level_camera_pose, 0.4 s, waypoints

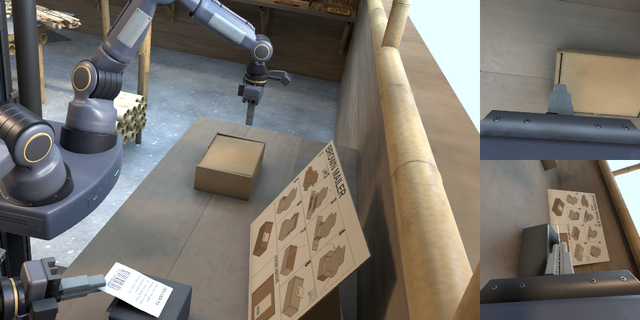R -166 584 626, 82 15 55, 21 -98 -4, 0. L 104 551 1352, 1 100 0, -19 0 -98, 0. Base. Camera 691, 6 45 89, 99 -13 0
R459646406582515555521402496000 L526638588501600500481500402000 B500500500

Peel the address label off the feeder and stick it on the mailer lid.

R468632421582517555523403496000
